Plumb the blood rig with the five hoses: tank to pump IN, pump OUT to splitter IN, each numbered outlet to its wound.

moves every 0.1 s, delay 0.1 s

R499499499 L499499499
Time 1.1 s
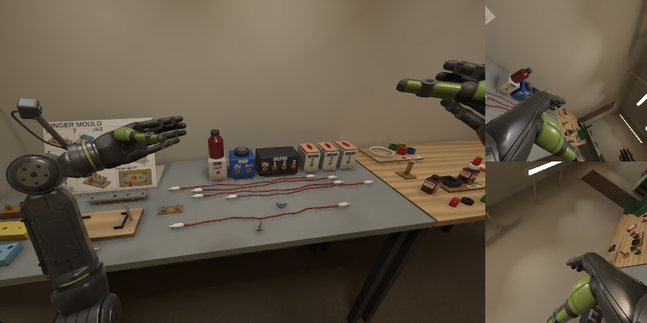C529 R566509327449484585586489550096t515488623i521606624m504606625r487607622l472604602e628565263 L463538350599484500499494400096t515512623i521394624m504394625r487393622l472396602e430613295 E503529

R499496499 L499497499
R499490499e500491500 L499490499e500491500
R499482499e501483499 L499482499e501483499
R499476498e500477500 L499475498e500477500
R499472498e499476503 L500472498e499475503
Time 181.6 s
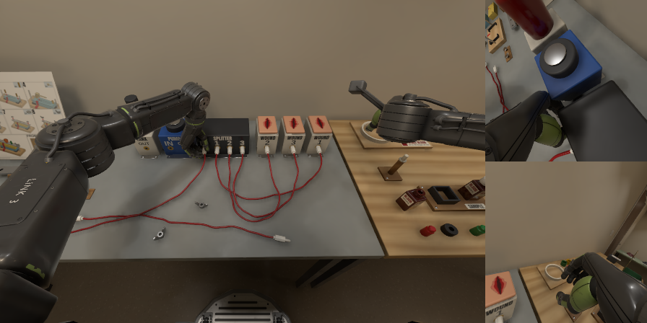C550 R593590362509588546575463555025t515527624i521567625m504567625r488567621l473569609e624539275 L466634377543590505590456507008t512462623i520439626m505438626r486445623l472446609e428567313 E500550

L500498497
hold
hold
hold
Lt508458476m499516493
Lt506469484i499521491m499512494r501502498l500497500
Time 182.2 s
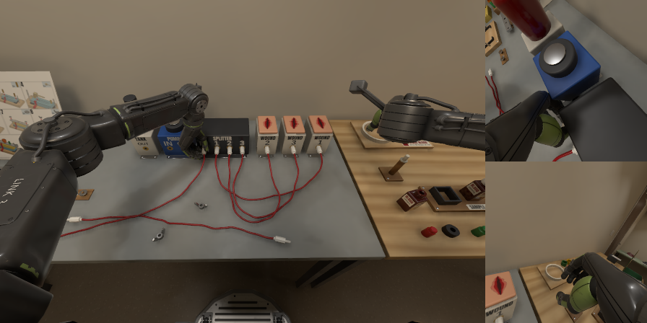C550 R593590361509588546575464555025t515527624i521567625m504567625r488567621l473569609e624539274 L466633376544590505590456502008t513462623i521439626m506439626r487446622l472446609e423565311 E500550

L500497498t503491496i500506497m499502498r501494499l500492500
Lt502508501i501496499m499496499r501488500l500488500
L499498498t501511501i501495499m499495499r501490499l500491500
Lt501512501i501495499m499496499r500492500l500492500
Lt500507501
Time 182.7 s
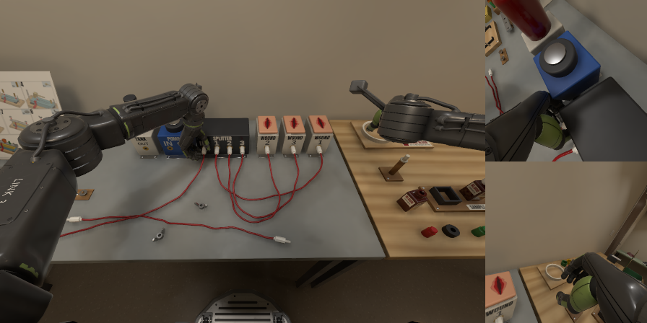C550 R593590361509588546575464555025t515527624i521567625m504567625r488567621l473569609e624539274 L466633375544590505590456502020t515469624i521435625m504435625r488435622l472435609e423565311 E500550

Lt500502500i500499500
Lm501500500
L499499499t500499500
L499498499i500501500
L497494497
L494489494
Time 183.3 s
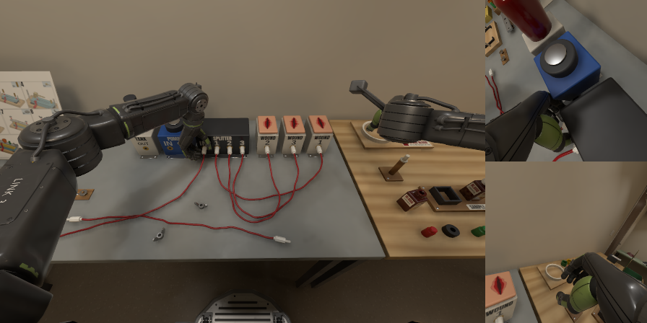C550 R593590361509588546575464555025t515527624i521567625m504567625r488567621l473569609e624539274 L466633375544590505590456502025t515473625i521433625m504433625r488433622l472431609e423565311 E500550

L491481489501501501500
L490473484501502502500
L489466477502503504500
L489462473504504505500
L486461470505506507500
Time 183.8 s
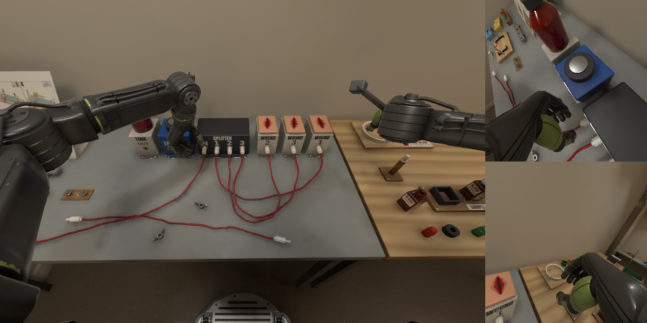C550 R593590361509588546575464555025t515527624i521567625m504567625r488567621l473569609e624539274 L461619367540591507592460497025t515473625i521434625m504433625r488433622l472431609e414559308 E500550

L483461469506508509500
L479463470507508509500e475477484
L476465471506508509500
L476470474505507508500
L479474478504506507500
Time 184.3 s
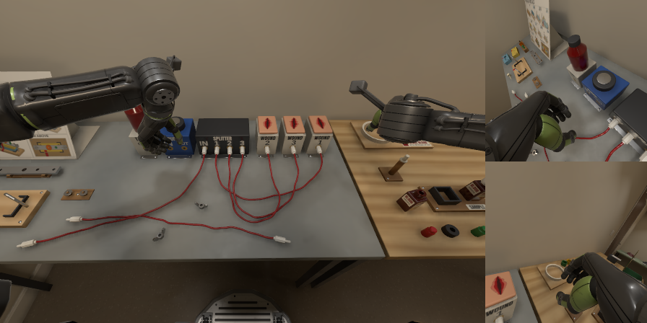C550 R593590361509588546575463555025t515527624i521567625m504567625r488567621l473569609e624539274 L449598351525596515595478479025t515473625i521434625m504433625r488433622l472431609e396546298 E500550

L486481485503504505500
L492488491
L496495495
hold
hold
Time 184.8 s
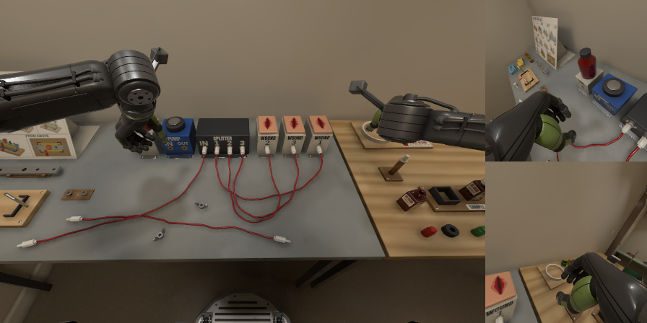C550 R593590361509588546575464555025t515527624i521567625m504567625r488567621l473569609e624539274 L444593347521596516595483475025t515473625i521434625m504433625r488433622l472431609e392544294 E500550

hold
B500504500
B500512500
B500520500
B499528500
B499536500
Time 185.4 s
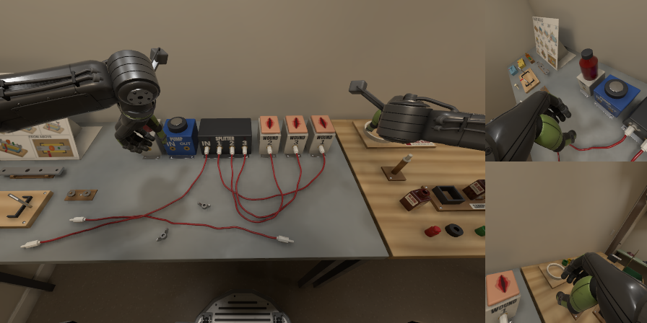C550 R592590361509588546575464555025t515527624i521567625m504567625r488567621l473569609e622539274 L444592347521596516595483475025t515473625i521434625m504433625r488433622l472431609e390544294 E500550

B499542500
B499548500
B499553499
B499558499
B499561500
